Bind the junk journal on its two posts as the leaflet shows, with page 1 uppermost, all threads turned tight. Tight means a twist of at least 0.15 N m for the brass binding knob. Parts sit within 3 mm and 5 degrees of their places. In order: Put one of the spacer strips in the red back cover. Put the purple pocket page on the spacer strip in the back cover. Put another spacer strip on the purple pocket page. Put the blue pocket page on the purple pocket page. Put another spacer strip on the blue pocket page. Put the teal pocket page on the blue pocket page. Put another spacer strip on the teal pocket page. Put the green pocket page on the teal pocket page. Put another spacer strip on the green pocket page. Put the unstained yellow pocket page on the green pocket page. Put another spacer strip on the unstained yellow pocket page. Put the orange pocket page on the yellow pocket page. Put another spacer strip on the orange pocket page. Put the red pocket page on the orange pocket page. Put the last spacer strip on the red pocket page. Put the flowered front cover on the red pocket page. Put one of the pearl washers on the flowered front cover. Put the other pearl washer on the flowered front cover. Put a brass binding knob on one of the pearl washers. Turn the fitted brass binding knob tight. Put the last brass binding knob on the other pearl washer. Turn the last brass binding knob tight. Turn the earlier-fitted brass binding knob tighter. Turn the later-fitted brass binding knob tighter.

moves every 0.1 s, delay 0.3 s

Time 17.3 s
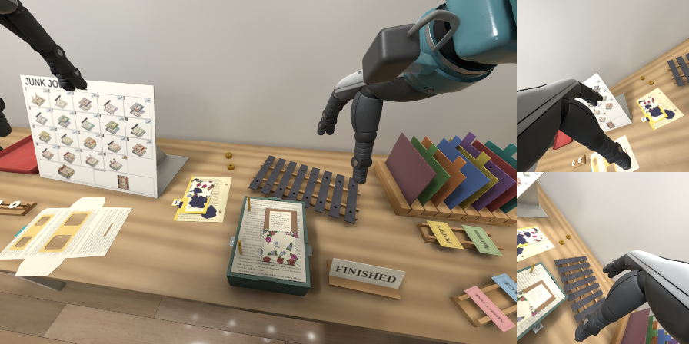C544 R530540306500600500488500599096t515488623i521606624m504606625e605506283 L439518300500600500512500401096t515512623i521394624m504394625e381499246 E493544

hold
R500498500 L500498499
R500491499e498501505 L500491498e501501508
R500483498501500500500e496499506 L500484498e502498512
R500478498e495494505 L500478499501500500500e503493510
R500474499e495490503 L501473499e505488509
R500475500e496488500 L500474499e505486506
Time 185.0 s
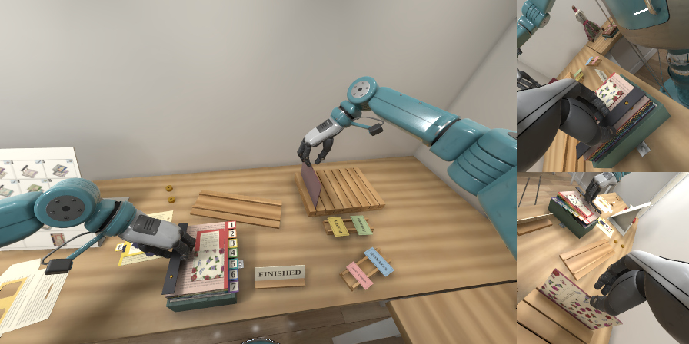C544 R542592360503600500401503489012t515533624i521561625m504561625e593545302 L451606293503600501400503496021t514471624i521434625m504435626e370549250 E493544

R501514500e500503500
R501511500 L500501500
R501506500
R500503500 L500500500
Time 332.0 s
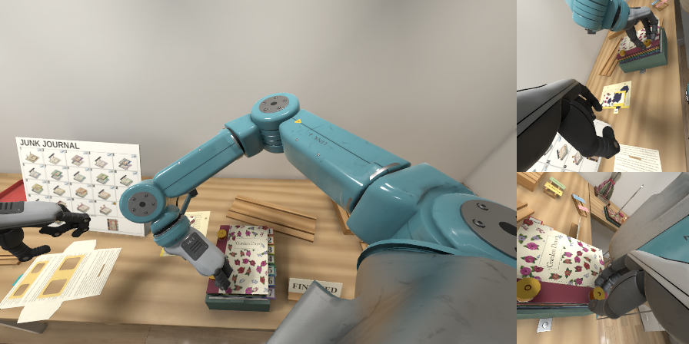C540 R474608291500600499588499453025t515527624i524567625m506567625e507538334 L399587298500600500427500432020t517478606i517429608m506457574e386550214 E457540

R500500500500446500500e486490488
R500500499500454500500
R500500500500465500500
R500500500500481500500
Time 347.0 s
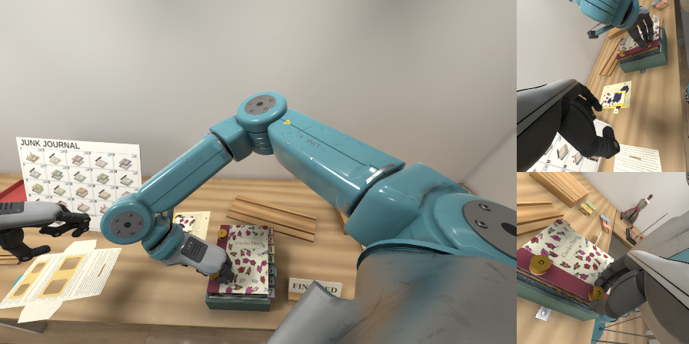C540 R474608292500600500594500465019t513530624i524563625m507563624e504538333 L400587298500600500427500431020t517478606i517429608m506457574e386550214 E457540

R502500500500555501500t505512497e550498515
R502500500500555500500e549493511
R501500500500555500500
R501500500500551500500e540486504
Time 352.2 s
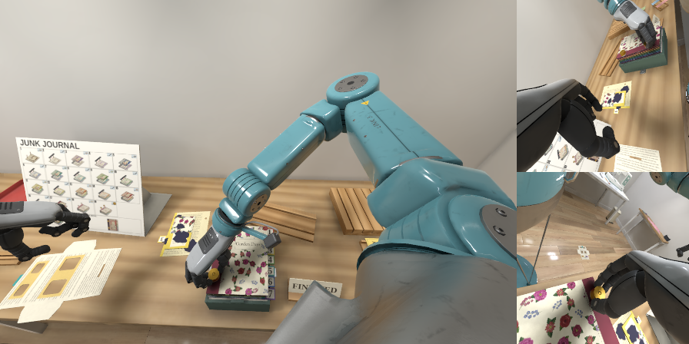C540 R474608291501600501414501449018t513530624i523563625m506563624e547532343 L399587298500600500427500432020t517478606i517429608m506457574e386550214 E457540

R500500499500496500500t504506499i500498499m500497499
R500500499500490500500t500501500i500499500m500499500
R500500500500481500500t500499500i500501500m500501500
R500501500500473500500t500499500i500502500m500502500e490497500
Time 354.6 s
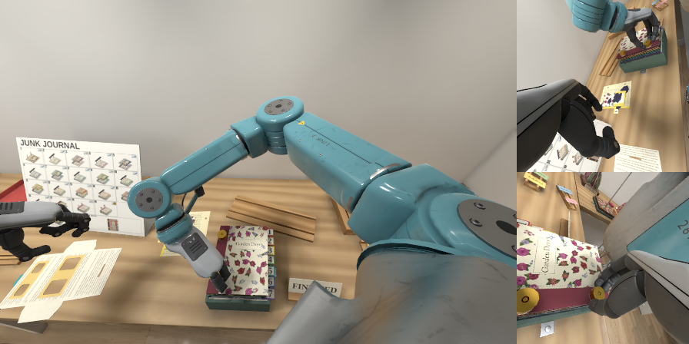C540 R474609291501600500574500433021t515528624i524564625m507564625e511541337 L399587298500600500427500432020t517478606i517429608m506457574e386550214 E457540

Rt503529490i498489496m499490495
R500500500500506500500i498488496m499489495
R501500499500515500500t503527489i498487495m499488494
R501500499500522500500t503525491i498488496m500489495
R500499499500524500500t504526490m500489495e520498508
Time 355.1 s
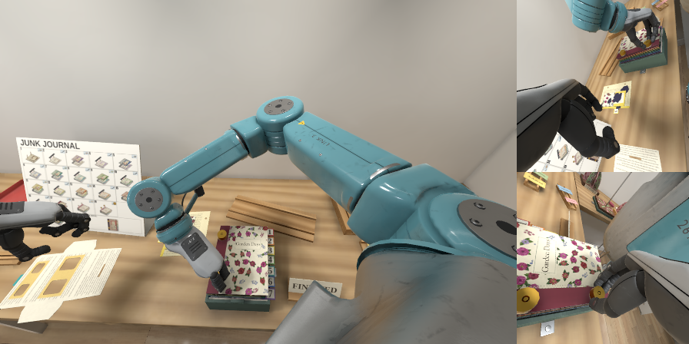C540 R474609291501600500574500433017t515530624i524562625m506562625e511541337 L399587298500600500427500432020t517478606i517429608m506457574e386550214 E457540

R500499499500519500500t506528489i497488496m500488495
Rm499487494
R500500499500503500500t509528489
hold
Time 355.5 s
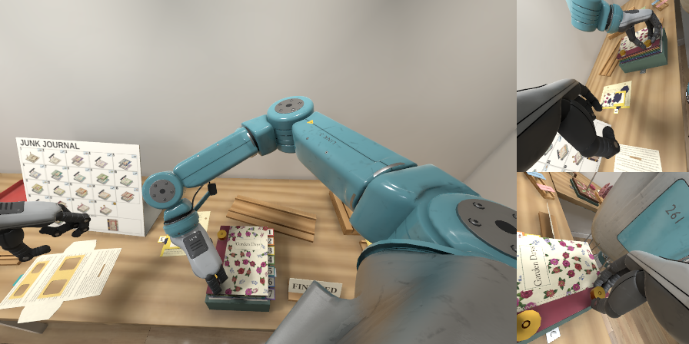C540 R474609291501600500552500415016t512531624i524561625m507562624e518541339 L399587298500600500427500432020t517478606i517429608m506457574e386550214 E457540

hold
R499499499500509501500
R499499499500517501500
R500500499500514500500
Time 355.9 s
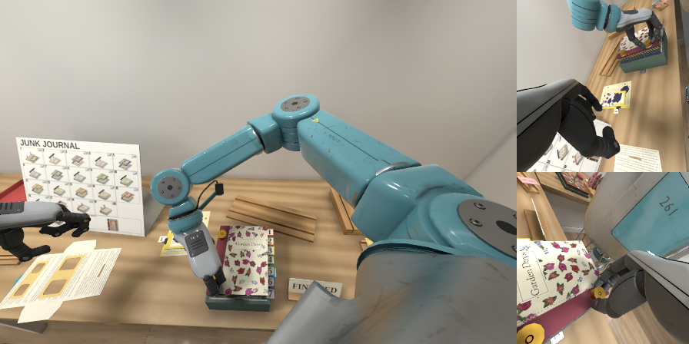C540 R474609292501600501545500411016t511531624i524561625m507562625e520541340 L399587298500600500427500432020t517478606i517429608m506457574e386550214 E457540

Rt510528488i498488495
hold
hold
hold
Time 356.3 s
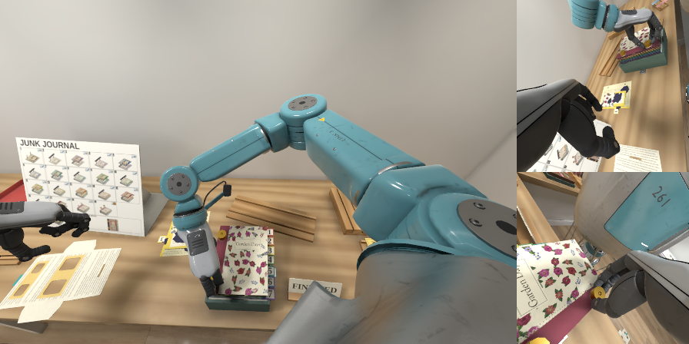C540 R474609291501600501530500405016t511531624i524561625m507562625e524541341 L399587298500600500427500432020t517478606i517429608m506457574e386550214 E457540

R500499499500508501500
R500499499500515501500e513496503
R500499499500511500500
hold
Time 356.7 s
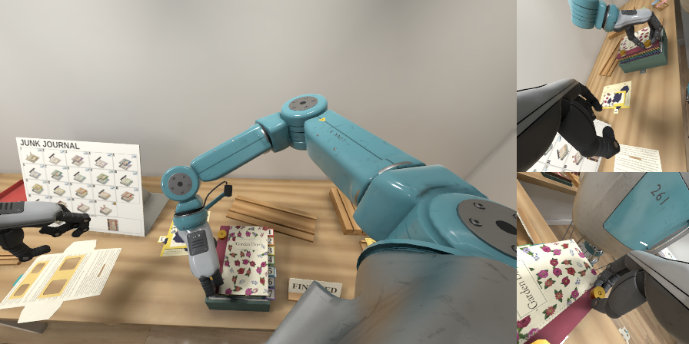C540 R474609291501600501529500404015t512531623i524561624m507562624e524541341 L399587298500600500427500432020t517478606i517429608m506457574e386550214 E457540

R500499499500501500500
R500499499t510528489
R500499499500502500500
R500499499500507500500
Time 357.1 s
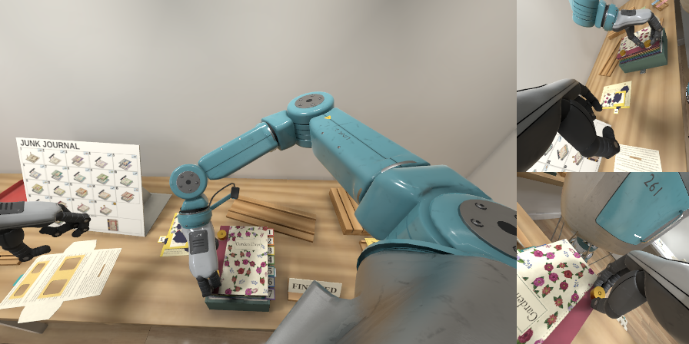C540 R474609291501600501516501401015t512531624i524561624m507562624e527540342 L399587298500600500427500432020t517478606i517429608m506457574e386550214 E457540

R500499499500511500500t511529489
R500499499500508500500
hold
R500499499500501500500
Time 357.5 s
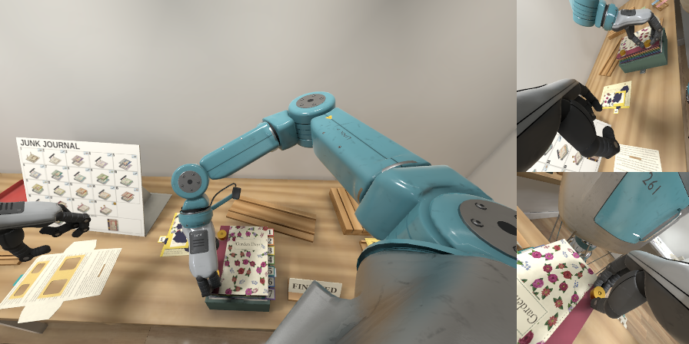C540 R474609291501600501512501401016t513531624i524561624m507562624e529540342 L399587298500600500427500432020t517478606i517429608m506457574e386550214 E457540

hold
R500500499500502500500
R500500499500507500500
R500499499500512500500
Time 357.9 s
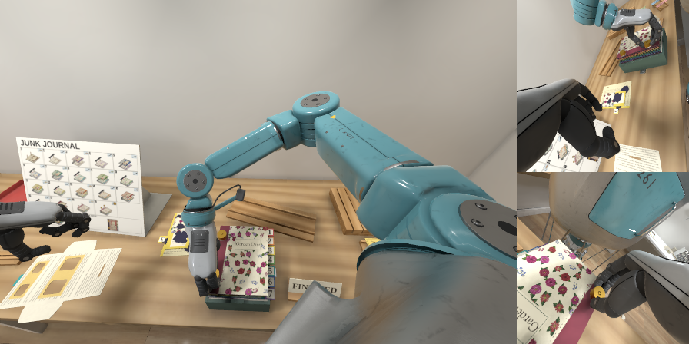C540 R474609291501600501505501400016t514531624i524561625m507562624e530540343 L399587298500600500427500432020t517478606i517429608m506457574e386550214 E457540

R500499499500510501500
hold
hold
R500499499500508500500e506496501
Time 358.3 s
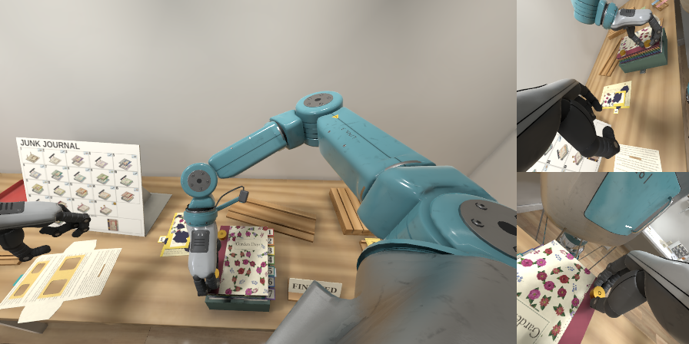C540 R474609291501600501495501400016t514531624i524561625m507562624e533540343 L399587298500600500427500432020t517478606i517429608m506457574e386550214 E457540

R500499499500514500500
R500499499499511500500
hold
R500499499500501500500
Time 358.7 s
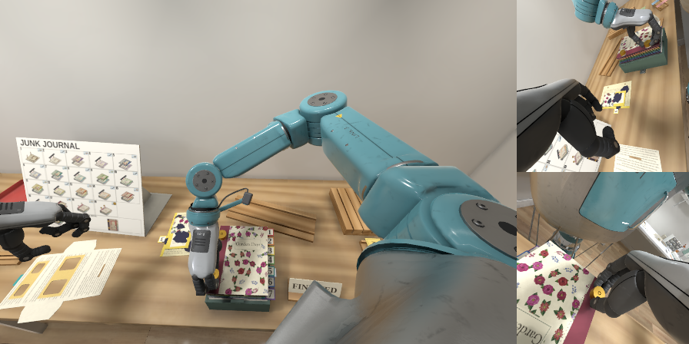C540 R474609291500600501488501401016t514530624i524561625m507562624e535539343 L399587298500600500427500432020t517478606i517429608m506457574e386550214 E457540

hold
R500500499500501500500t510529488
R500500499500505500500
R500499499500510500500
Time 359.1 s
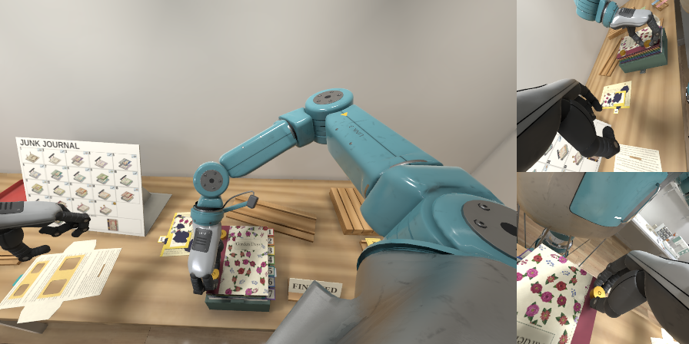C540 R474608291500600500478500402016t514531624i524561625m507562624e537539343 L399587298500600500427500432020t517478606i517429608m506457574e386550214 E457540

R500499499500508500500
hold
hold
R500499499500507500500
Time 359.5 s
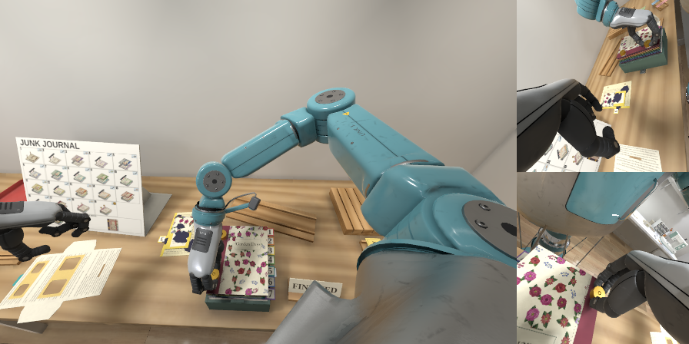C540 R474608291500600500471500404016t515530624i524561624m507562624e538538344 L399587298500600500427500432020t517478606i517429608m506457574e386550214 E457540

R500499499500513500500e508493500
R500499499500510500500
hold
hold
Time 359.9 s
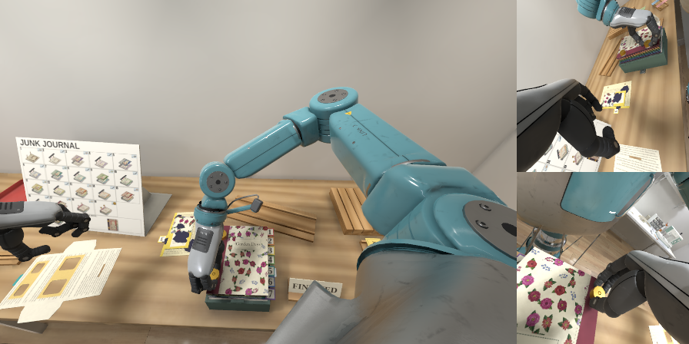C540 R474608291501600500465500406016t515530624i524561625m507562624e540538344 L399587298500600500427500432020t517478606i517429608m506457574e386550214 E457540

hold
R500499499500506500500
R500499499500511500500
R500499499500509500500
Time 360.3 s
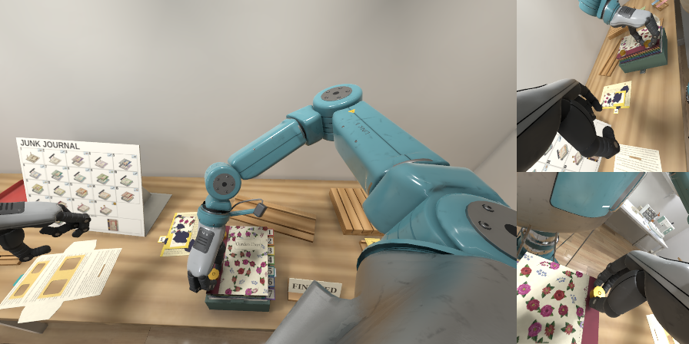C540 R474609291501600500458500409016t515530624i524561625m507562624e541537344 L399587298500600500427500432020t517478606i517429608m506457574e386550214 E457540

hold
hold
R500500500500500500500
hold
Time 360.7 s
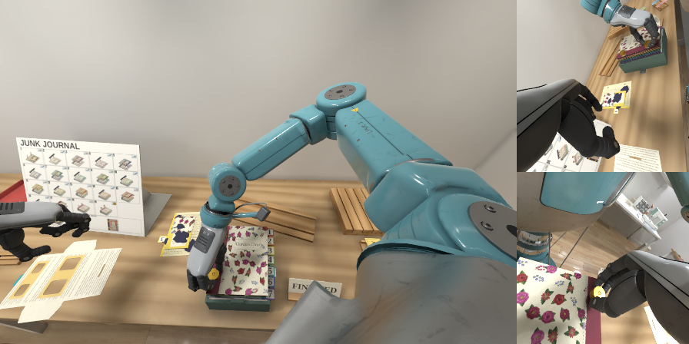C540 R474609291501600500449501414016t515530624i524561624m507562624e543536344 L399587298500600500427500432020t517478606i517429608m506457574e386550214 E457540

hold
hold
R500500500500500500500
hold
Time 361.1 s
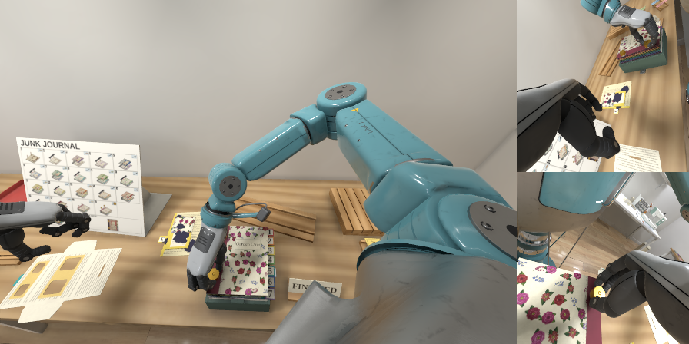C540 R474609291501600500449500414016t515530624i524561624m507562624e543536344 L399587298500600500427500432020t517478606i517429608m506457574e386550214 E457540

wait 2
Rt508527489m499488494
Rt504514496i499494498m499494497
Rt500499500i500501500m501500500
Rm500501500
Rt501499500i500502500m500501500
Rt501499500i500502500m500502500
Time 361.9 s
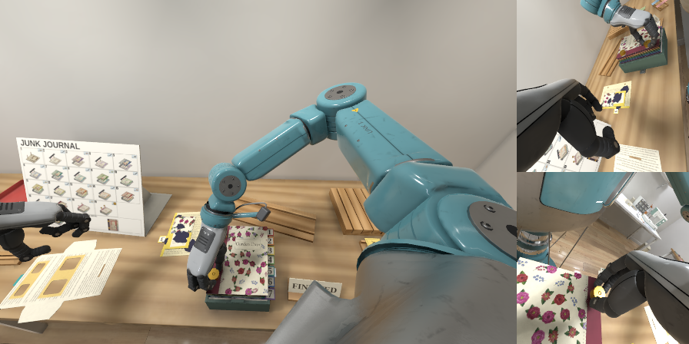C540 R474609291501600500449500414017t515530624i524561625m506562624e543536344 L399587298500600500427500432020t517478606i517429608m506457574e386550214 E457540

Rt501497500i500503500m500503500
Rt501492499i500508500m500508500
Rt500493500
Rt500496500
Ri499502501
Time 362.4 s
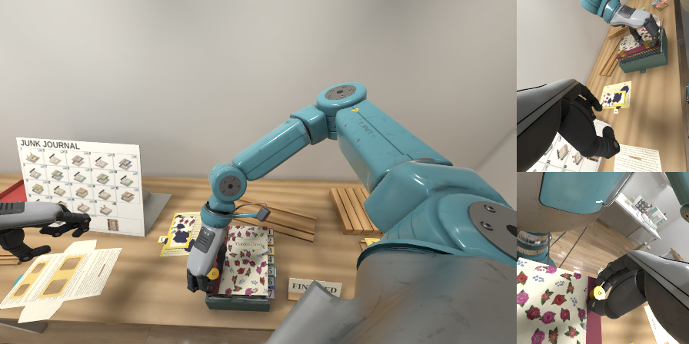C540 R474609291501600500449500414024t515526624i524565625m507566625e543536344 L399587298500600500427500432020t517478606i517429608m506457574e386550214 E457540

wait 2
R500496500500498500500t500501500
R500492499500494500500t501505499i500497499m500499500
R500485499500488500500t500501501i500499500
R500481501500483500500t500504500i500498500
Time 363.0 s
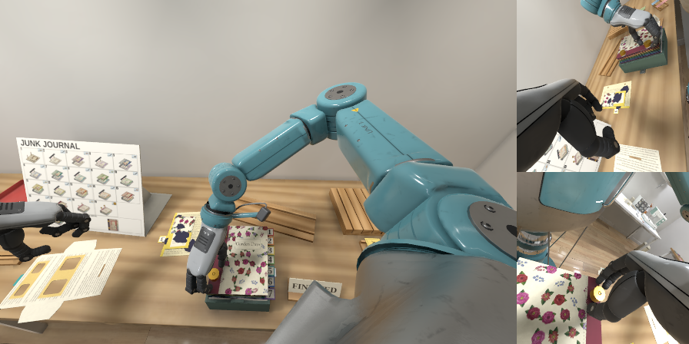C540 R474609291501600500449500414036t515521624i524572626m507572625e543536344 L399587298500600500427500432020t517478606i517429608m506457574e386550214 E457540

R500482511500477500500t500499500i500501500
R500487522500473500500t500499500m500500501
R500493531500471500500e486501499
R500498537500471500500e484501499
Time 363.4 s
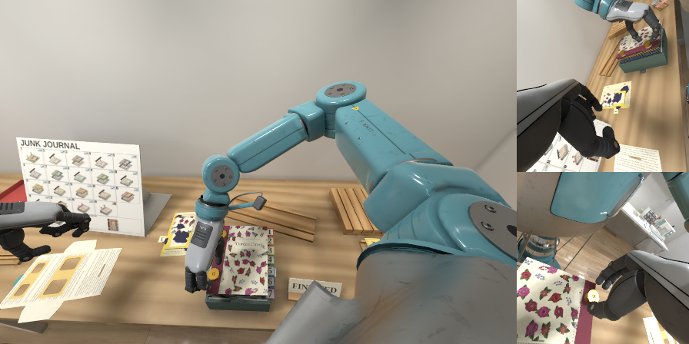C540 R474603292500600500463500407032t515523624i524570625m507571625e541535344 L399587298500600500427500432020t517478606i517429608m506457574e386550214 E457540

R500499538500472500500e482502498
R501501535500475499500e483503498
R501506526501481499500e486503498
R500511518501487500500e488504498
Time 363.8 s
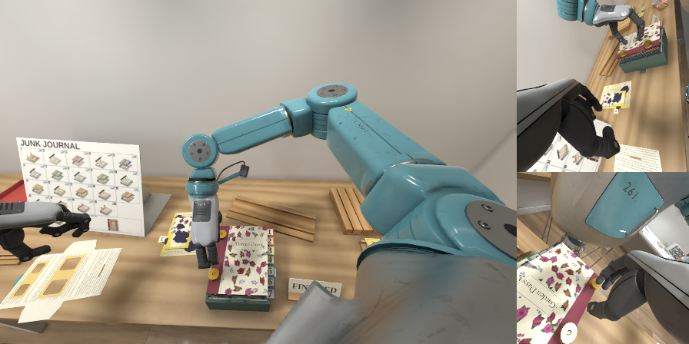C540 R474599304500600500504500400034t515523624i524571625m507571626e536536343 L399587298500600500427500432020t517478606i517429608m506457574e386550214 E457540

R499514510501493500500
R500516503
R501515500
R500512501501500500500
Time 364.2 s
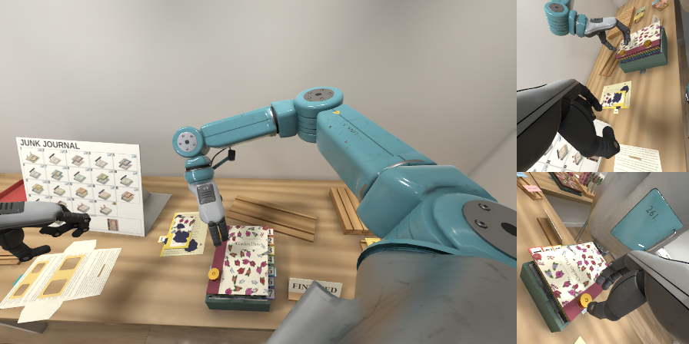C540 R474601315500600499533499406034t515522624i524571625m507571626e530538343 L399587298500600500427500432020t517478606i517429608m506457574e386550214 E457540

R500507501
R500503500
hold
hold
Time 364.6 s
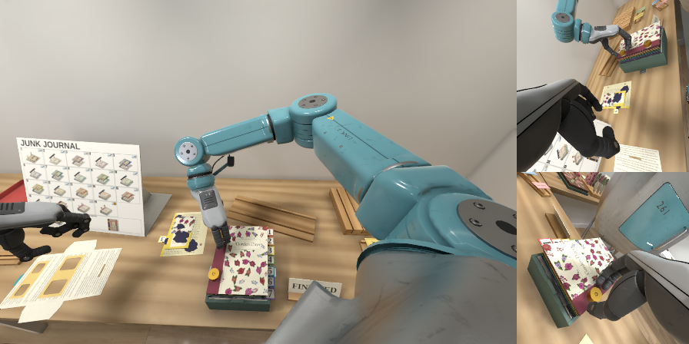C540 R474608316501600500535500406034t515522624i524571625m507571626e529541342 L399587298500600500427500432020t517478606i517429608m506457574e386551214 E457540

Rt500503500i500498500m500496500
Rt500508500i500492500m500491500
Rt500506500i500494500m500494499
Rt501508498i500496499m500496498
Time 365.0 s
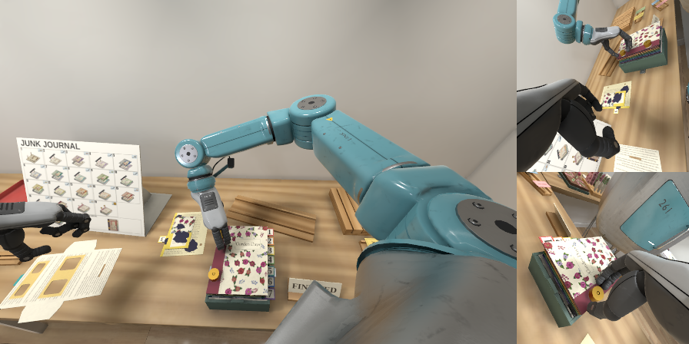C540 R474608316501600500535500406034t515523624i524571625m507571626e529541342 L399587298500600500427500432020t517478606i517429608m506457574e386551214 E457540

Rt502518495i499493498m499492497
R501499499t503528489i498488496m499488495
R501499499t503528489i498487496m499488495
Rt503529489i498487496m500488495
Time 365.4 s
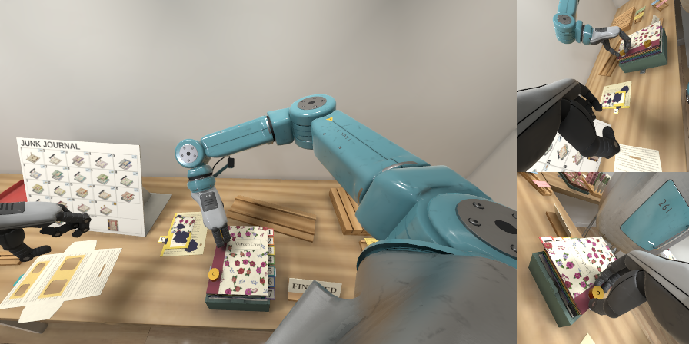C540 R474608316501600501535500406020t515529624i524564625m506564624e529541342 L399587298500600500427500432020t517478606i517429608m506457574e386551214 E457540

hold
R500499499500502500500
R501499499500510500500t502528488
R501500499500519500500
R501500499500523500500e520498503
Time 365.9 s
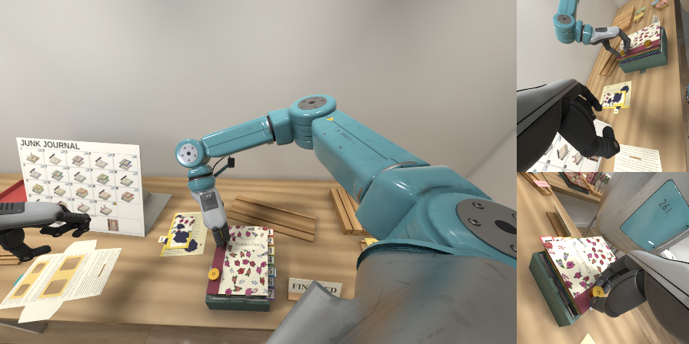C540 R474608317500600501535500406016t516531624i523563625m506562624e529541342 L399587298500600500427500432020t517478606i517429608m506457574e386551214 E457540

R500500498500522500500
R500499499500514500500
R500499499
R499499499500501500500t506528488m499487494
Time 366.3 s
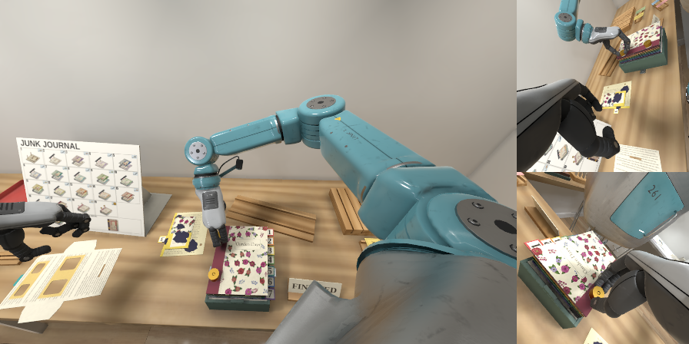C540 R474608317500600501512501401016t513531624i523562625m507562625e534541343 L399587298500600500427500432020t517478606i517429608m506457574e386551214 E457540

hold
hold
R500499498500507500500
R500500498500514500500
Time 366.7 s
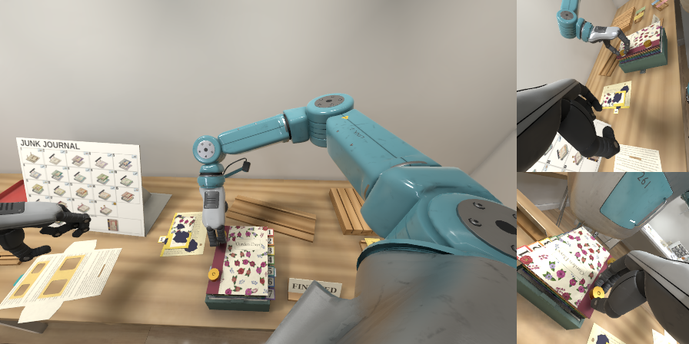C540 R474608317501600500500500400016t513531624i523562625m507562625e538541344 L399587298500600500427500432020t517478606i517429608m506457574e386551214 E457540

R500499499500516501500t507529488
R500499499500515501500
R500499499500510500500
hold
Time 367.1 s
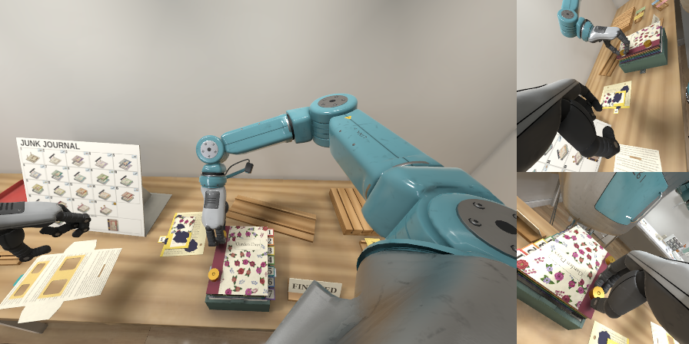C540 R474608316501600500489500401016t513531624i523562625m506562624e540541344 L399587298500600500427500432020t517478606i517429608m506457574e386550214 E457540

hold
R500499498500507500500e505495500
R500499498500513500500
R500499499500516500500
